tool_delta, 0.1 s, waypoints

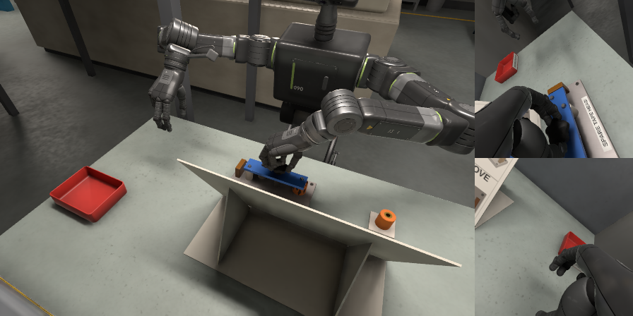R -175 432 628, 0 100 0, -44 0 -90, 62, tips 15 8 124, 24 85 126, 6 85 125, -10 40 66, -21 39 60. L 116 486 495, 0 100 0, 95 -1 -31, 28, tips 14 -25 124, 24 -68 125, 6 -68 125, -9 -40 58, -21 -40 53. Base. Camera 1426, 1 68 73, 100 -1 0

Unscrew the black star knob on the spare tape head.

R499500501500500501501t500500500i500500500m500500500l500500500 L501499500500500470486t505468489i498516495m500513495r500500499l500500499 B500500500
